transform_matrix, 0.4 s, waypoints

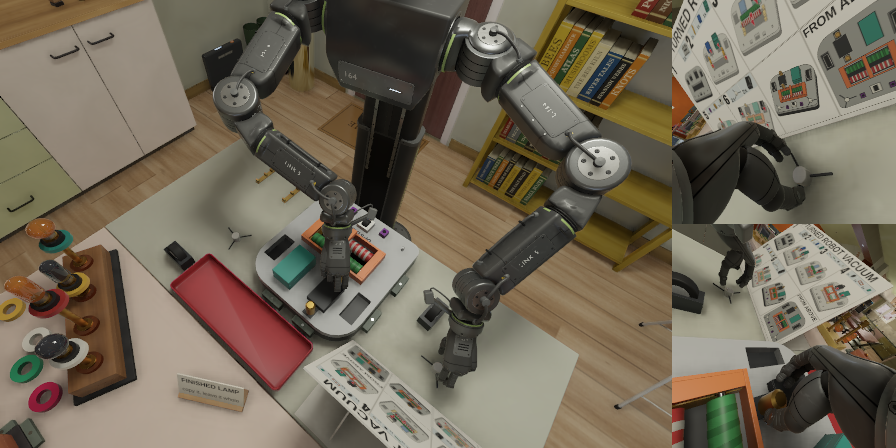R 495 119 86, -1 1 -100, 89 46 0, 34, tips 12 15 105, 20 62 106, 5 62 105, -9 34 55, -18 32 50. L 554 401 44, 0 0 -100, -95 -32 0, 40, tips 13 -13 104, 20 -65 105, 5 -66 105, -8 -34 55, -18 -32 50. Base. Camera 833 251 813, -52 -24 -82, -47 88 4
right matrix: -0.464 0.886 -0.005 0.495 0.886 0.464 0.010 0.119 0.011 0.000 -1.000 0.086; gripper: 0.034; thumb: 0.012 0.015 0.105; index: 0.020 0.062 0.106; middle: 0.005 0.062 0.105; ring: -0.009 0.034 0.055; little: -0.018 0.032 0.050
left matrix: 0.316 -0.949 -0.003 0.554 -0.949 -0.316 0.003 0.401 -0.004 0.001 -1.000 0.044; gripper: 0.040; thumb: 0.013 -0.013 0.104; index: 0.020 -0.065 0.105; middle: 0.005 -0.066 0.105; ring: -0.008 -0.034 0.055; little: -0.018 -0.032 0.050
base: 0.000 0.000 0.000

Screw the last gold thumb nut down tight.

right matrix: -0.525 0.851 0.001 0.507 0.851 0.525 -0.001 0.137 -0.001 0.001 -1.000 0.086; gripper: 0.025; thumb: 0.013 0.019 0.104; little: -0.017 0.032 0.049
left matrix: 0.316 -0.949 -0.003 0.554 -0.949 -0.316 0.004 0.401 -0.004 0.002 -1.000 0.044; ring: -0.008 -0.034 0.056; little: -0.017 -0.033 0.049
